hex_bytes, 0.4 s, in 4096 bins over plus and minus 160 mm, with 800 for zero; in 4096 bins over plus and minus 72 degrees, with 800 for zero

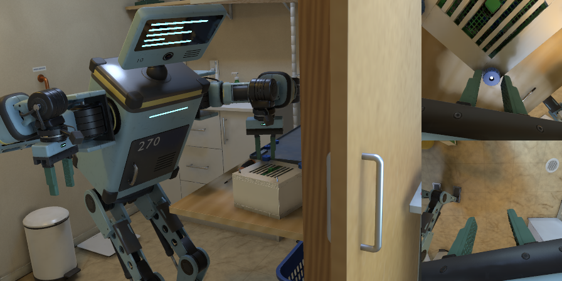R -398 370 1053, 0 100 0, -34 0 -94, 50. L 143 420 1353, 0 100 1, -98 0 18, 32. Base. Camera 542, -2 26 97, 100 7 0

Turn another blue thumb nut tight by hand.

8008008008008008008AB8467F47FF7F98024CDB4A800800800
